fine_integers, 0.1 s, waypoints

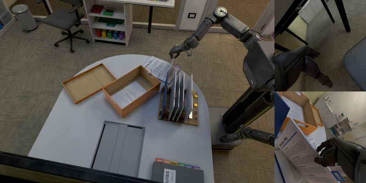R 584 -256 967, 0 -16 -99, 99 -17 2, 10, tips 14 29 104, 23 51 105, 3 51 105, -10 51 102, -23 51 91. L 106 245 502, 0 0 -100, -100 0 0, 81, tips 13 10 103, 18 -89 104, 3 -90 105, -11 -90 102, -24 -88 86. Base. Camera 889 739 1914, -1 -57 -82, -100 0 1
58444,-25619,96722,23054,19411,-1654,955,1403,2860,10444,2330,5052,10497,341,5099,10519,-1007,5142,10202,-2259,5090,9135,10642,24489,50171,22159,-22248,12,8060,1262,1035,10330,1773,-8906,10425,337,-8955,10524,-1054,-9011,10210,-2367,-8788,8574,0,0,0

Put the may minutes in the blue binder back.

58472,-25623,96703,23394,19495,-1357,977,1278,2796,10444,1984,5081,10498,340,5038,10517,-1009,5006,10212,-2268,5209,9135,10664,24514,50152,22167,-22254,15,8060,1261,1035,10330,1774,-8906,10425,337,-8955,10524,-1055,-9011,10210,-2367,-8788,8574,-1,-27,-2
